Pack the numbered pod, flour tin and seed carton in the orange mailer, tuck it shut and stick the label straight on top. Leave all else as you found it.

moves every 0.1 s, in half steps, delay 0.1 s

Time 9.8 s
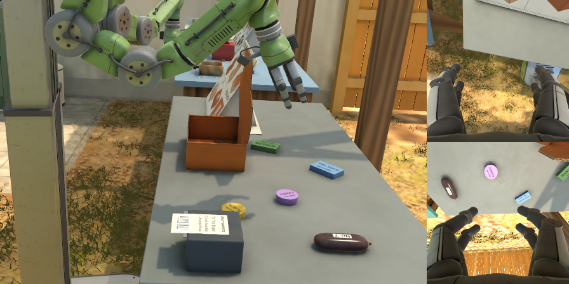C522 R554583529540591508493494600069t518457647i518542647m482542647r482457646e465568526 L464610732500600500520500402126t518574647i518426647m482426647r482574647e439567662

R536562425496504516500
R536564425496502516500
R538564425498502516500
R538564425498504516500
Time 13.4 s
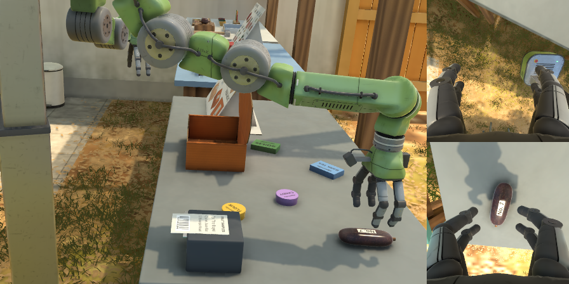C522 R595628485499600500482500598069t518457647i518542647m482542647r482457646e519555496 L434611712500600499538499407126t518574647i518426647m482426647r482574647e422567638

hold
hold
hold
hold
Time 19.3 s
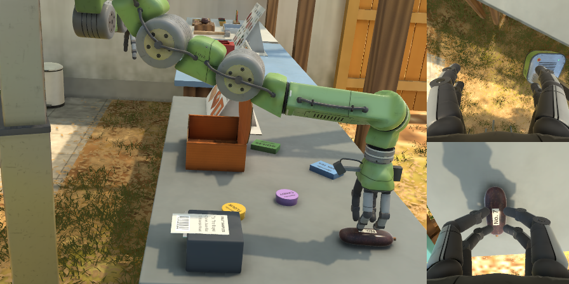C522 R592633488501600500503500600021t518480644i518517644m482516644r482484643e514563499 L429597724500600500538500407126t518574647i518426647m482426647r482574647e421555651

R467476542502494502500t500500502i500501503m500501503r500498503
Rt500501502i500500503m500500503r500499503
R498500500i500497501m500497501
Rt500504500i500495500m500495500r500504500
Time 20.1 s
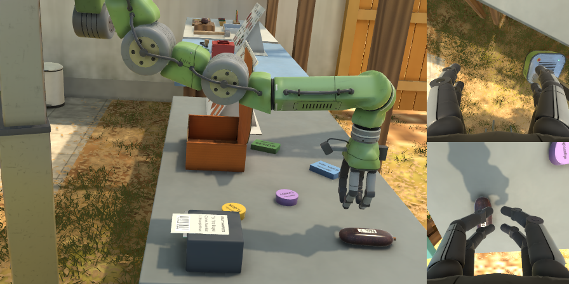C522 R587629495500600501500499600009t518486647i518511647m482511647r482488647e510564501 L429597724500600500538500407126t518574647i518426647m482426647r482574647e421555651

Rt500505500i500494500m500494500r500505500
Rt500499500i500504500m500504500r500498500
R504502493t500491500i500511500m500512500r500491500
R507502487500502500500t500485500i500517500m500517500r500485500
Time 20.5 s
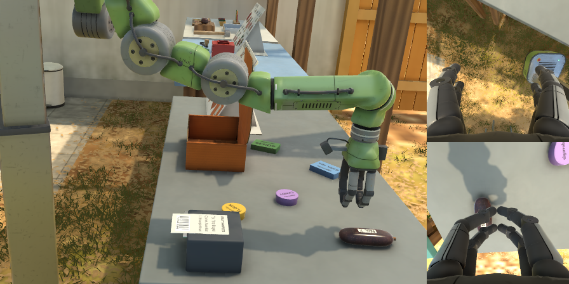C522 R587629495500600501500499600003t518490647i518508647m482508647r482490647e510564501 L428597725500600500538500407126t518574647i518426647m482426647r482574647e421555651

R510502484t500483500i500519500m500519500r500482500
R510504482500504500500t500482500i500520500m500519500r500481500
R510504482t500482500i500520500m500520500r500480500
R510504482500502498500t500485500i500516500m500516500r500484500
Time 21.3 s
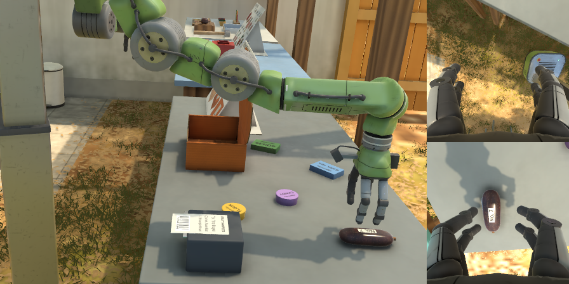C522 R592631489500600500504500600069t518457647i518542647m482542647r482458647e516561498 L428597725500600500538500407126t518574647i518426647m482426647r482574647e421555651

R510510484500502498500
R507512487500502498500
R504516491
R501520496
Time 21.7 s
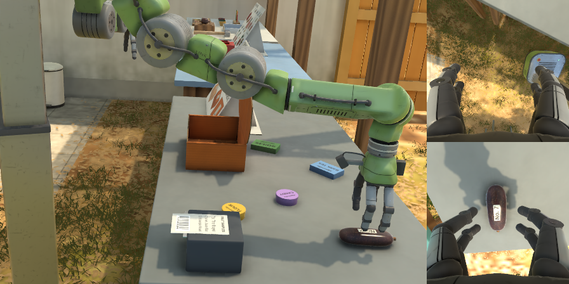C522 R594634485500600500506500600070t518457647i518543646m482543646r482458647e519559496 L429597725500600500538500407126t518574647i518426647m482426647r482574647e421555651

R500518498
R498516500
R498518500
R496524499
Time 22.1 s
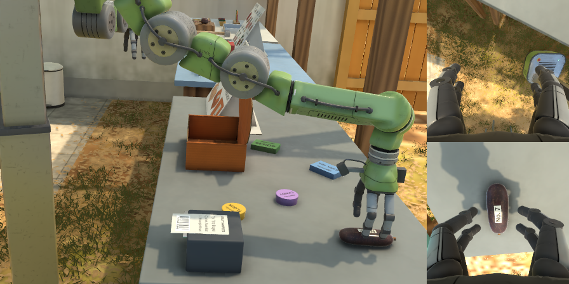C522 R595638485500600500506500600070t518457647i518543646m482543646r482458647e520559496 L429597725500600500538500407126t518574647i518426647m482426647r482574647e421555651

R498524498
R498522500
R498520500
R498514500
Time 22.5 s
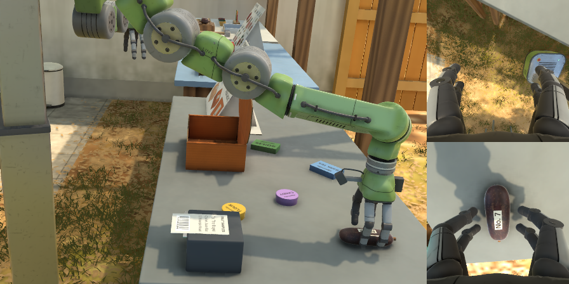C522 R595643485500600500506500600070t518457647i518543646m482543646r482458647e521559496 L429597725500600500538500407126t518574647i518426647m482426647r482574647e421555651

R498510500
R498506498
hold
hold
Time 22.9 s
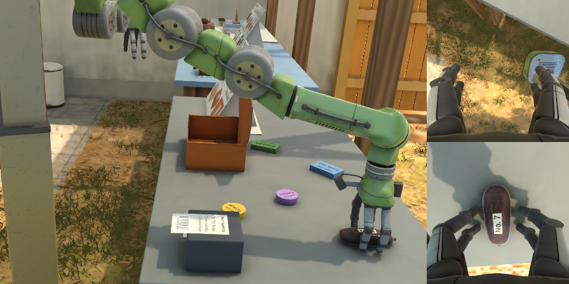C522 R595646485500600500506500600070t518457647i518543646m482543646r482458647e522559496 L428597725500600500538500407126t518574647i518426647m482426647r482574647e421555651

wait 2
Rt500505500i500495500m500495500r500505500
hold
Rt500505500i500495500m500495500
Rt500505500i500495500m500495500r500505500
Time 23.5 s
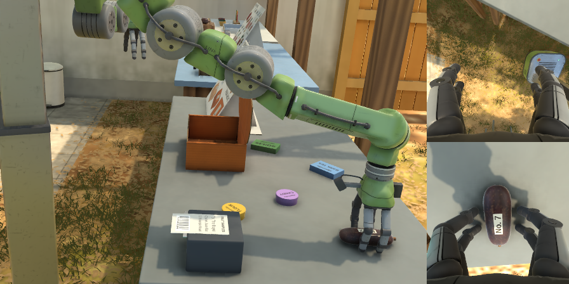C522 R595646485500600500506500600062t518461647i518539646m482539646r482461647e522559496 L428597725500600500538500407126t518574647i518426647m482426647r482574647e421555651

Rt500505500i500495500m500495500r500505500
Rt500505500i500495500m500495500r500505500
Rt500505500i500495500m500495500r500505500
Rt500505500i500495500m500495500r500505500
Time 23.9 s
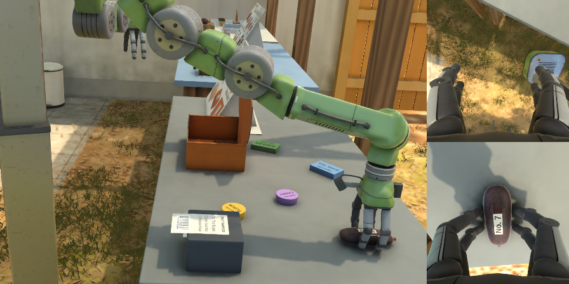C522 R595646485500600500506500600051t518467647i518534646m482534646r482466647e522559496 L428597725500600500538500407126t518574647i518426647m482426647r482574647e421555651

Rt500505500i500495500m500495500r500506500
Rt500506500i500495500m500495500r500506500
Rt500501500i500499500m500499500r500506500
Rt500503499i500497499m500497499r500504499
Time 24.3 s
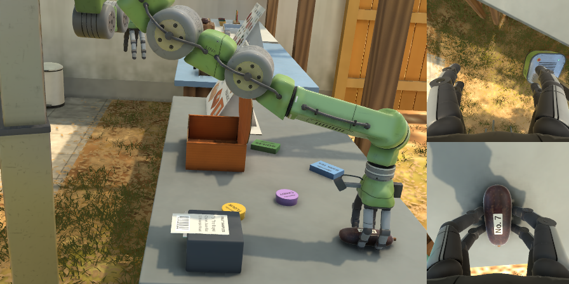C522 R595646485500600500506500600043t518471647i518531647m482531647r482471647e522559496 L428597725500600500538500407126t518574647i518426647m482426647r482574647e421555651

Rt500506498i500491498m500491498r500508498
Rt500510497i500485496m500485496r500513496
Rm500485496r500513496
Rm500486497r500513496
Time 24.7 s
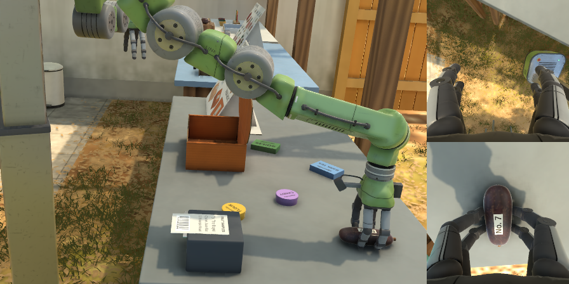C522 R595646485500600500506500600041t518472646i518529646m482529646r482473647e522559496 L429597725500600500538500407126t518574647i518426647m482426647r482574647e421555651

hold
hold
R498496500
R498492500
R498484500
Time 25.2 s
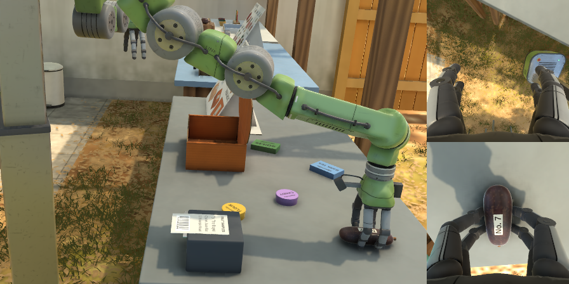C522 R595645485500600500506500600040t518473646i518529646m482529646r482473646e522559496 L429597725500600500538500407126t518574647i518426647m482426647r482574647e421555651

R496476499
R496462501
R493448505
R479444524500498500500
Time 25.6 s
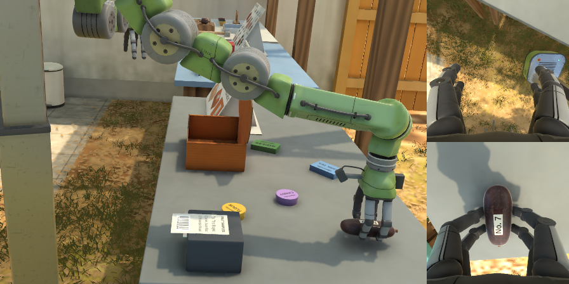C522 R595637485501600500506500600040t518473646i518529646m482529646r482473646e519560496 L429597724500600500538500407126t518574647i518426647m482426647r482574647e421555651

R459448549500494502500
R445456568502492502500
R440464579502492500500
R437470583502492502500
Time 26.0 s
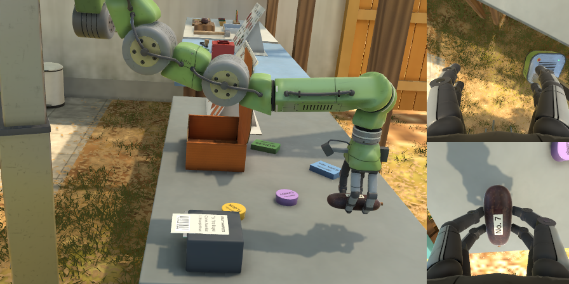C522 R585628499501600501501499600040t518473646i518529646m482529646r482473646e507567503 L428597725500600500538500407126t518574647i518426647m482426647r482574647e421555651

R435470582502490502500
R436470580502490502500
R436470580503490503500
R438470581503490503500
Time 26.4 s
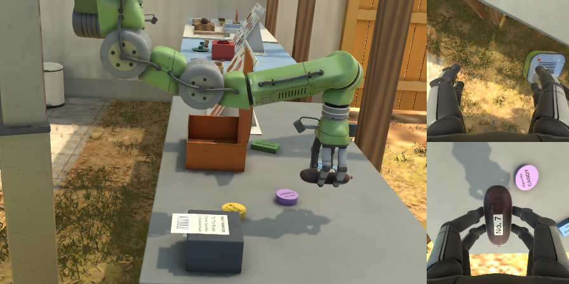C522 R571621517501600502494498600040t518473646i518529646m482529646r482473646e495570509 L428597725500600500538500407126t518574647i518426647m482426647r482574647e421555651

R438472581502490502500
R447476568502492502500
R461482551e477488513 Le502502500
R478490528502498502500
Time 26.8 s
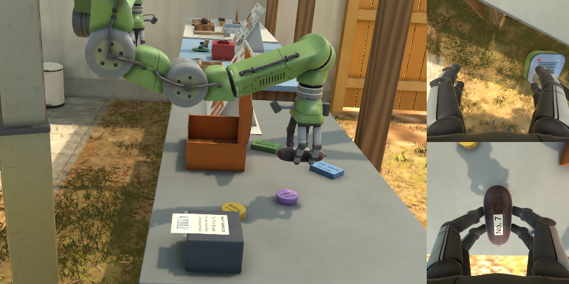C522 R560616532500600502489498599040t518473646i518529646m482529646r482473646e486570514 L428597725500600500538500407126t518574647i518426647m482426647r482574647e421555651

hold
hold
hold
hold
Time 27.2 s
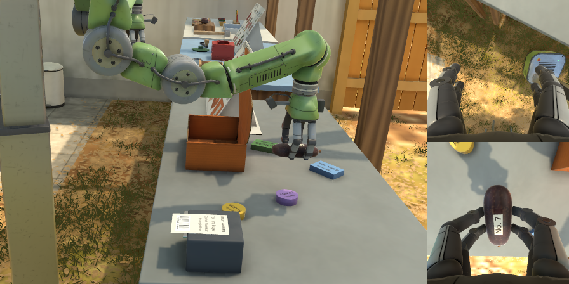C522 R559615533499600503488497599040t518473646i518529646m482529646r482473646e486569514 L429597725500600500538500407126t518574647i518426647m482426647r482574647e421555651

hold
B500502497
B498509489
B497520477
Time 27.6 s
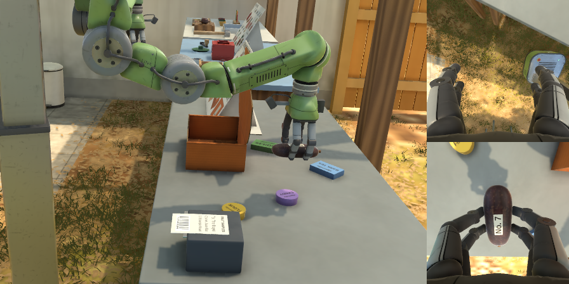C522 R558616532499600503489497599040t518473646i518529646m482529646r482473646e485569514 L430597725500600500537500407126t518574647i518426647m482426647r482574647e422555652

B496530464
B495538454
B494545446
B494552439
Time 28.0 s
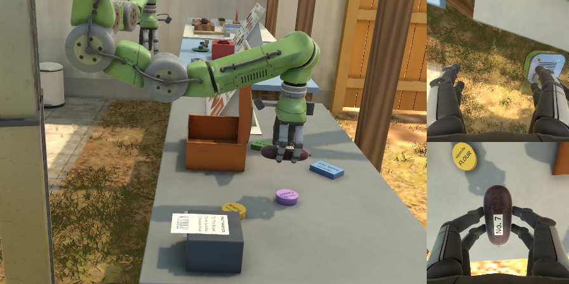C522 R548615527500600503502497600040t518473646i518529646m482529646r482473646e473569519 L446597736500600500524500403126t518574647i518426647m482426647r482574647e428556664

B494555434
B493557432
B493557431
B494555434
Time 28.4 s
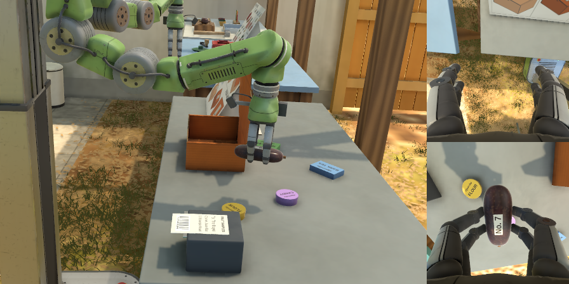C522 R533615524500600503520497598040t518473646i518529646m482529646r482473646e460569527 L470597747500600500507500400126t518574647i518426647m482426647r482574647e438555677

B495550439
B495545446
B495537455
B496528466
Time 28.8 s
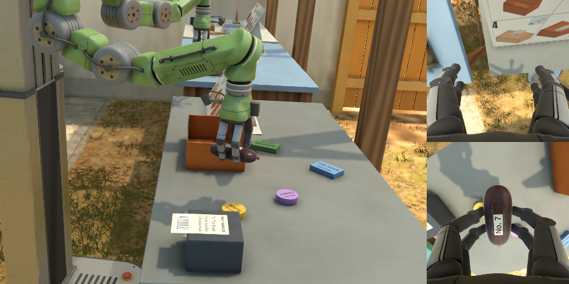C522 R517615523501600503538497592040t518473646i518529646m482529646r482473646e444569541 L497598754500600500488500401126t518574647i518426647m482426647r482574647e454555693

B497518477
B499508489
hold
hold
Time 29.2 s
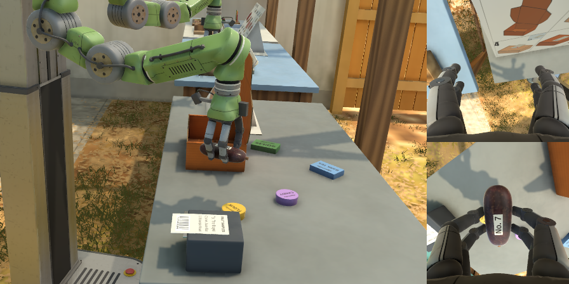C522 R513615522501600503542497591040t518473646i518529646m482529646r482473646e441569544 L503597754500600500483500401126t518574647i518426647m482426647r482574647e458555695

hold
hold
hold
R496498531500496500500
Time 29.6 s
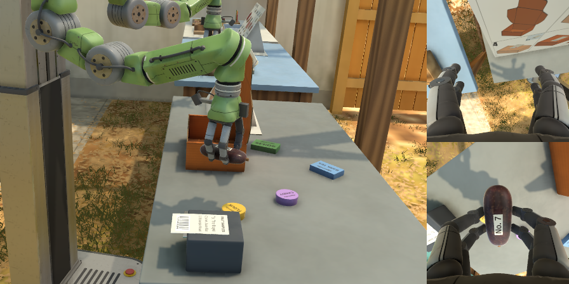C522 R513615522501600503542497591040t518473646i518529646m482529646r482473646e441569544 L503597754500600500483500401126t518574647i518426647m482426647r482574647e458555695

R494500560502492499500
R491502582502488499500
R491502594502486499500
R492502601504486499500
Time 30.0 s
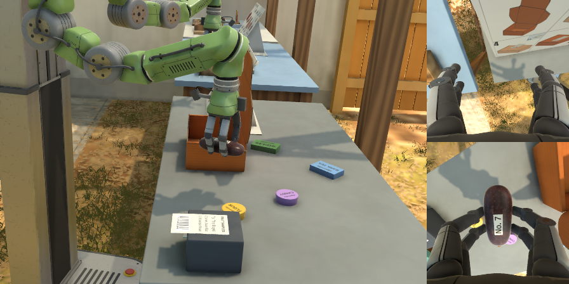C522 R512616539501600503535497594040t518473646i518529646m482529646r482473646e438571550 L503597754500600500483500401126t518574647i518426647m482426647r482574647e458555695

R492502603504486499500
R494502602504484501500
R494502602504484501500
R492502603504486499500
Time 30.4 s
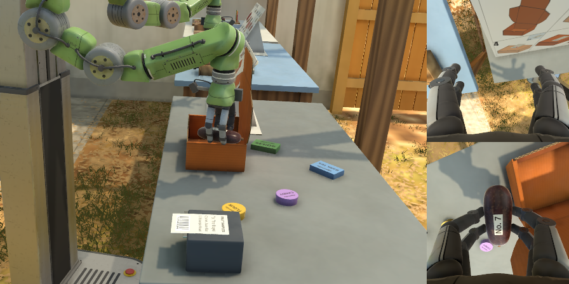C522 R511617562500600505524495597040t518473646i518529646m482529646r482473646e436573556 L503597754500600500483500401126t518574647i518426647m482426647r482574647e458555695

R490504603504486499500
R492502601504484499500
R492502601504484499500
R494500602504486501500
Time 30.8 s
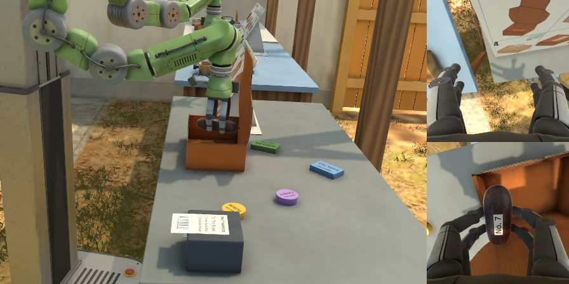C522 R510618585501600507513493599040t518473646i518529646m482529646r482473646e437574562 L503597754500600500483500401126t518574647i518426647m482426647r482574647e458555695

R494502602504486501500e516496533
R492502601506486498500e515492535
R491502599506486498500
R493500587504486499500
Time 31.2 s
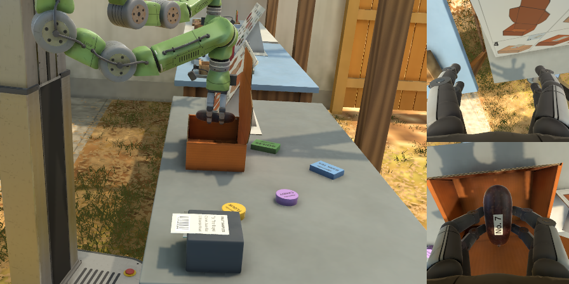C522 R509618607500600509502491600040t518473646i518529646m482529646r482473646e440573570 L503597754500600500483500401126t518574647i518426647m482426647r482574647e458555695

R495498570504488499500
R495498538
R498498511
R499498498
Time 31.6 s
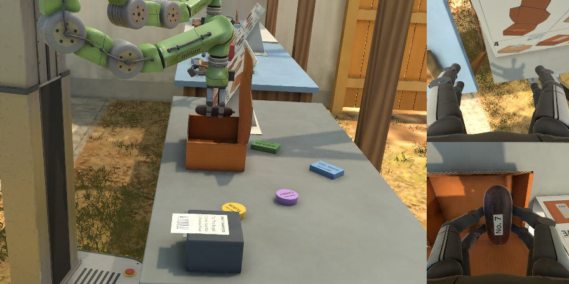C522 R508618617500599510497490599040t518473646i518529646m482529646r482473646e442573574 L503597754500600500483500401126t518574647i518426647m482426647r482574647e458555695

hold
hold
hold
R499498496
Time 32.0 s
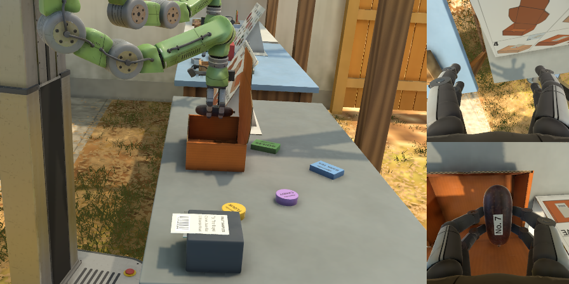C522 R508619617500599511497489599040t518473646i518529646m482529646r482473646e442573574 L503597754500600500483500401126t518574647i518426647m482426647r482574647e458555695

hold
hold
hold
R501520496
R502544495
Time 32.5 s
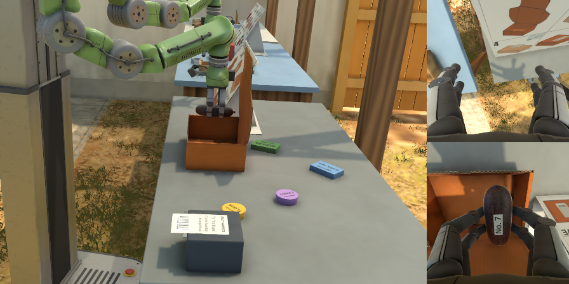C522 R508619617500599511497489599040t518473646i518529646m482529646r482473646e442573573 L503597754500600500483500401126t518574647i518426647m482426647r482574647e458555695

R502558495
R501564496
R499564496
R497562497
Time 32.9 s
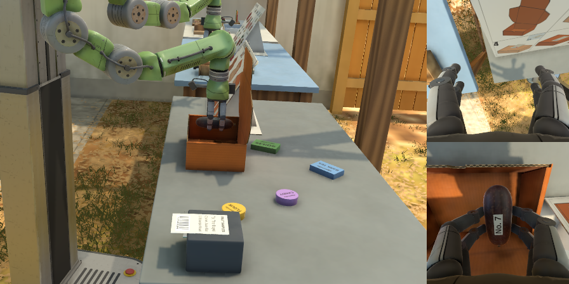C522 R509632616499599510497490599040t518473646i518529646m482529646r482473646e442578573 L503597754500600500483500401126t518574647i518426647m482426647r482574647e458555695

R497550499
R497536499
R497526499
R497522497
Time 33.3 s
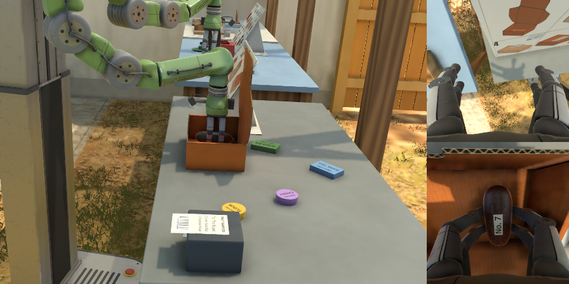C522 R509643616499599510497490599040t518473646i518529646m482529646r482473646e441580573 L503597754500600500483500401126t518574647i518426647m482426647r482574647e458555695

hold
R497502499
hold
hold
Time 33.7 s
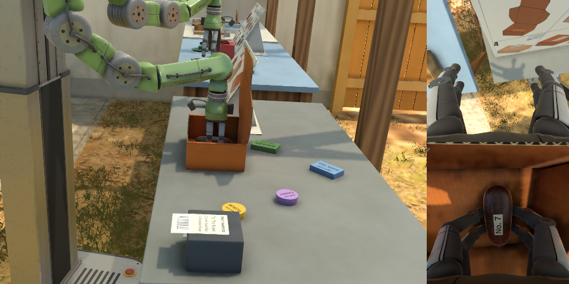C522 R509645616500599511497489599040t518473646i518529646m482529646r482473646e441581572 L503597754500600500483500401126t518574647i518426647m482426647r482574647e458555695

Rt500506499i500490499m500489498r500510498
Rt500502499i500497499m500496499r500503499
Rt500499500i500501500m500501500r500499500
Rt500499500i500501500m500501500r500499500
Rt500498500i500502500m500502500r500499500
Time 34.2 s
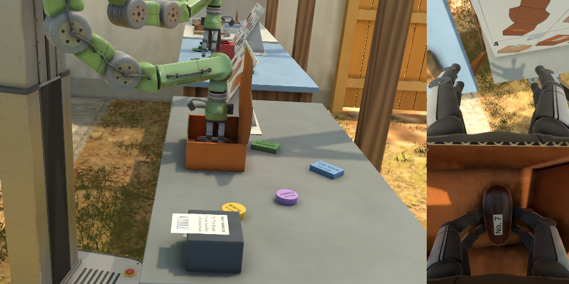C522 R509645616500599511497489599044t518471646i518531646m482531646r482471647e441581572 L503597754500600500483500401126t518574647i518426647m482426647r482574647e458555695

Rt500498500i500502500m500502500r500498500
Rt500494500i500506500m500506500r500493500
Rt500489500i500511500m500511500r500487500
Rt500488500i500512500m500512500r500487500
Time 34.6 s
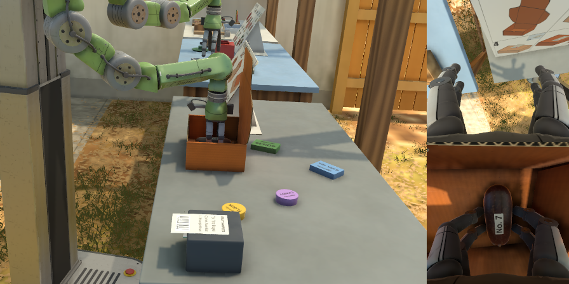C522 R509645616500599511497489599055t518465647i518536646m482536646r482466647e441580572 L503597754500600500483500401126t518574647i518426647m482426647r482574647e458555695

R497498499t500491500m500508500r500488500
Ri500504500r500490500
Rr500492500
hold
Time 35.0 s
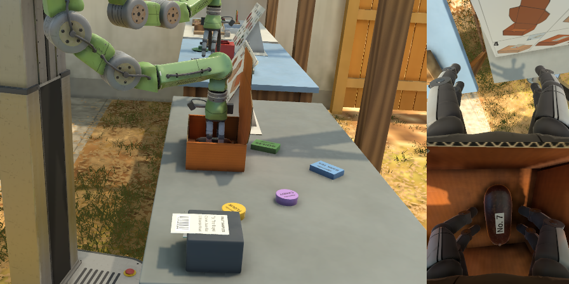C522 R509645616500599510497490599071t518456647i518544646m482544646r482455646e441580572 L503597754500600500483500401126t518574647i518426647m482426647r482574647e458555695

hold
R499494496
R499476496
R497452499r500502500
R497428499r500504500
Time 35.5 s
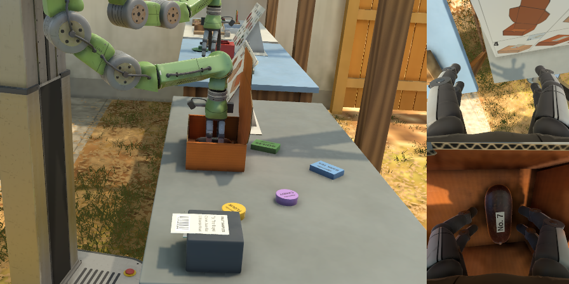C522 R509641616500599511497489599072t518456647i518544646m482544646r482452647e441580572 L503597754500600500483500401126t518574647i518426647m482426647r482574647e458555695

R499410498
R501410485498500501500
R502418465
R504450435497500499500r500501500
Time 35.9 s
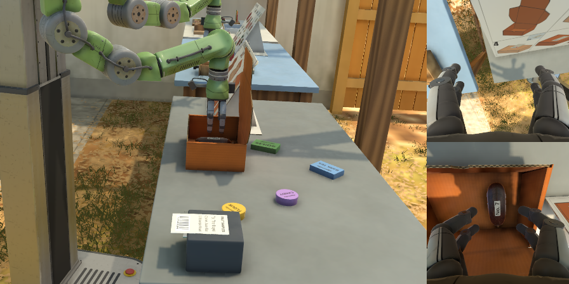C522 R509623614500599510497490599072t518456647i518544646m482544646r482455647e442575572 L503597754500600500483500401126t518574647i518426647m482426647r482574647e458555695

R510482409495500498500
R510500397495500498500
R511502396495500498500
R510504397495500498500
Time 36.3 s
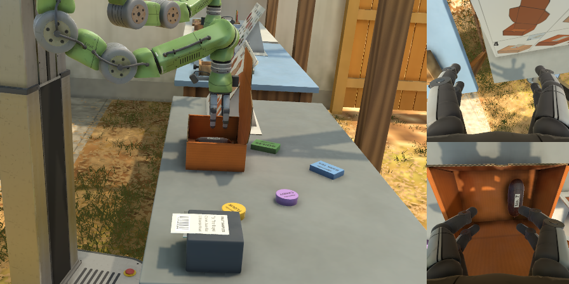C522 R512619595502600508497492600072t518456647i518544646m482544646r482456647e439575565 L503597754500600500483500401126t518574647i518426647m482426647r482574647e458555695

R510502397495500498500
R510504397495500498500e492492473 Le501502502
R510504397495502498500
R508506397495502498500
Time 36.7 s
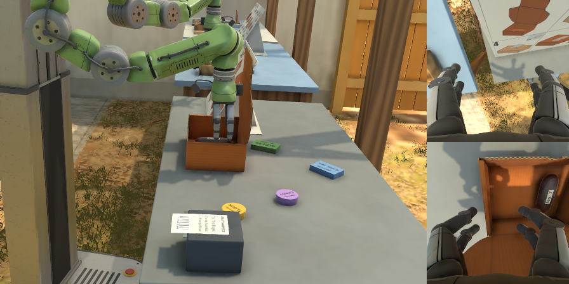C522 R514620572504600505497495600072t518456647i518544646m482544646r482456647e437574558 L503597754500600500483500401126t518574647i518426647m482426647r482574647e458555695

R510508397495500498500
R510510397495500498500
R508510399
R508510399497500497500
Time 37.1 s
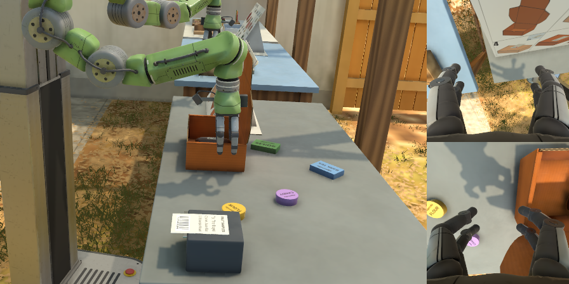C522 R517622550505600503497498600072t518456647i518544646m482544646r482456647e438574553 L503597754500600500483500401126t518574647i518426647m482426647r482574647e458556695

R508512397
R506512398
R506514400497500499500
R506514400
